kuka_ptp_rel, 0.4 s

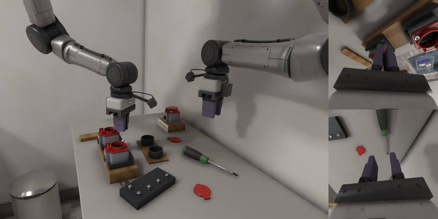R joints -6 39 -39 122 25 -90 -21, 260 -222 184, 0 0 -100, 94 -34 0, 30. L joints 33 24 -105 107 28 -79 8, 198 59 111, 0 5 -100, -100 0 0, 8. Torso joints 629. Base. Camera -353 -271 372, 91 30 -30, 33 -94 4

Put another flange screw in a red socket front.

L: PTP_REL {A1 -0.34, A2 -0.41, A3 -0.12, A4 -1.38, A5 -0.24, A6 0.51, A7 -0.25}
L: GRIP(0.4)
